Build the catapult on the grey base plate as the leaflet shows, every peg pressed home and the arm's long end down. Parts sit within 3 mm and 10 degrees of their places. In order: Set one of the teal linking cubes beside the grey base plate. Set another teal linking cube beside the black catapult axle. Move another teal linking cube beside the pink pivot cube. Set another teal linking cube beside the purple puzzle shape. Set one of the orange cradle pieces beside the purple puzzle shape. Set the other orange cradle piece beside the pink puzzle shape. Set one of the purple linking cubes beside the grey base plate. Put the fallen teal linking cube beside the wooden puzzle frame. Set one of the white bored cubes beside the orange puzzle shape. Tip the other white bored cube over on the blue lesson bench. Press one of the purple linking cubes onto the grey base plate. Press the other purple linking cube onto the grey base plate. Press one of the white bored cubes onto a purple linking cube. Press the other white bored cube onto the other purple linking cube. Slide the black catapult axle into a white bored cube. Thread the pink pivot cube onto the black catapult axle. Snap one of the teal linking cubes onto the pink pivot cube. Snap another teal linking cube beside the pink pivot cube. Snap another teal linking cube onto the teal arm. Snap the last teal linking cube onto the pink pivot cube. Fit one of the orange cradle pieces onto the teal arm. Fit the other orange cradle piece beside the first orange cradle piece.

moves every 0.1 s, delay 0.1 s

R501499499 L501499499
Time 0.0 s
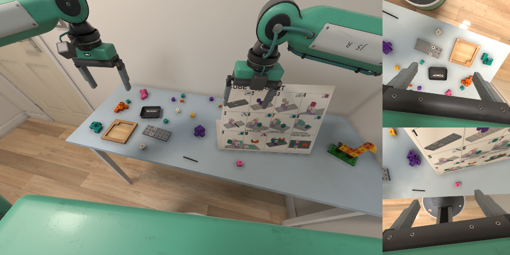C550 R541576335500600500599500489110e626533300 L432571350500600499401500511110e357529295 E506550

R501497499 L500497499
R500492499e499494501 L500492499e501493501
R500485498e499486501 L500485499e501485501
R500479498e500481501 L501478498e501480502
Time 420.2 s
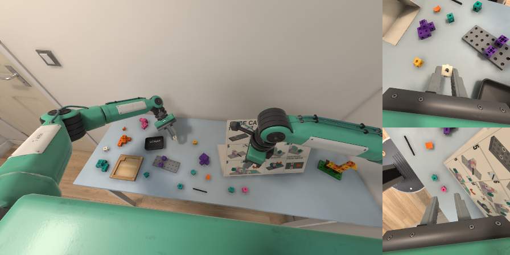C550 R552625309500600500544500590032e641575285 L476661361549571450413538469019e391590324 E506550

L493490485521522481500e479499487
L493492485521522482500
L493493485521522483500
L493494485522523483500
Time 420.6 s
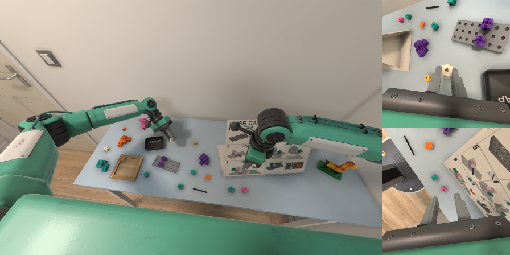C550 R552626309500600500544500590032e641576285 L474658356553572456422562508019e380589318 E506550

L493496485522523483500
L493496485522522484500
L493497485523522485500e484501485
L492499485524523485500e484501484
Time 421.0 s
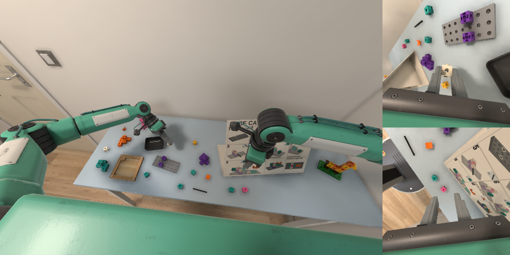C550 R552626309500600500544500590032e641576285 L470656349558572462453567558019e372591310 E506550

L492500486524523486500e485503483
L493502485524522486500e486503483
L494503486524522487500
L493504486524521488500
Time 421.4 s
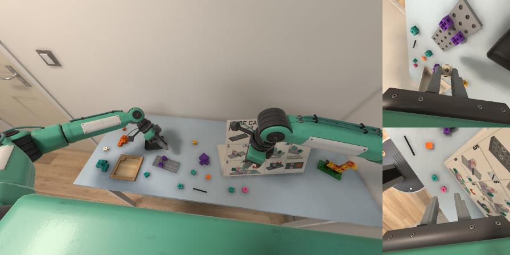C550 R552625310500600500544500590032e641576285 L467656343562572469491545589019e365592302 E506550

L494506487522519489500
L495507488520518491500
L495509490517516492500
L496511492515513493500
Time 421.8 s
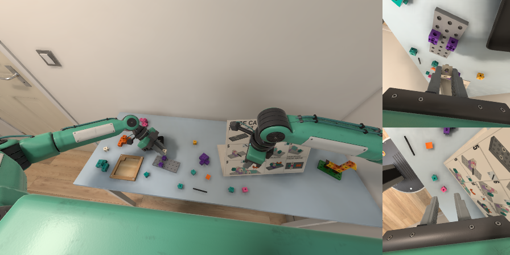C550 R552625310500600500544499590032e641576285 L465659338565572474520517596019e360593295 E506550

L497514495510508495500
L498515497504503497500
L500510499501501498500
hold
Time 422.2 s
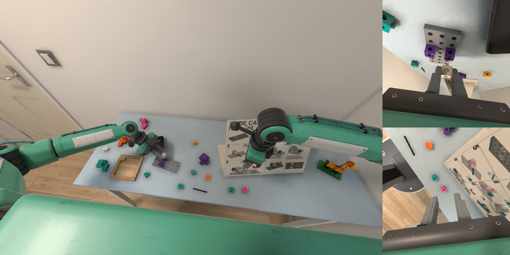C550 R552625310501600500544499590032e641576285 L463665336568570476533500594019e359596292 E506550

L500499499
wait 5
L501499499
hold
L501499499
hold
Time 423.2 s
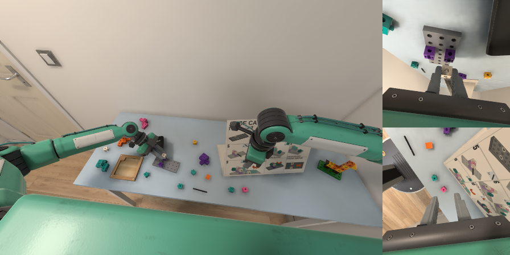C550 R552625310501600500544499590032e641576285 L463666336568569476533500594019e359597292 E506550

hold
L498501501501499502500
L495502502501497503500
L496502501501498502500
L499502500
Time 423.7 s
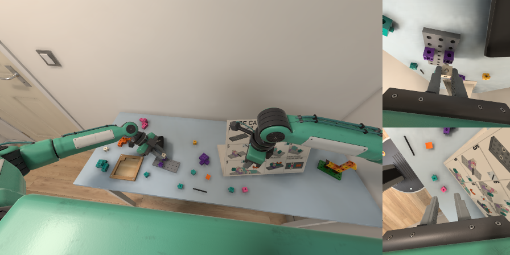C550 R552625310501600500544500590032e641576285 L462666337567571478531500595019e359596291 E506550

hold
hold
L500500499
hold
hold
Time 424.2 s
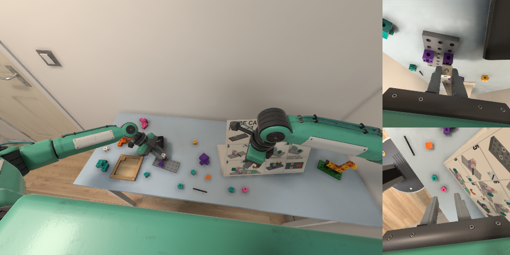C550 R552625310501600500544500590032e641576285 L462667337566572478531500595019e359596291 E506550

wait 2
L499500499
hold
L500500499
L501500499
hold
L501500499
L500500499
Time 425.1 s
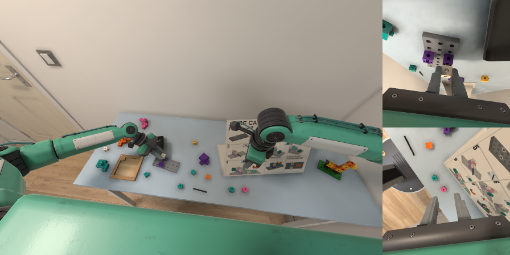C550 R552625310501600500544499590032e641576285 L462668337566572478531500595019e359596291 E506550

L500500499
hold
hold
L500502499501500502500
L500503499
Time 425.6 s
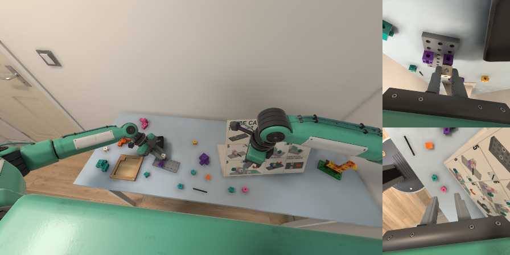C550 R552625310501600500544499590032e641576285 L462668337566571478531500595019e359597291 E506550

L500505499501499502500
L500507499
L500509499500500502500
L500509499e503501504
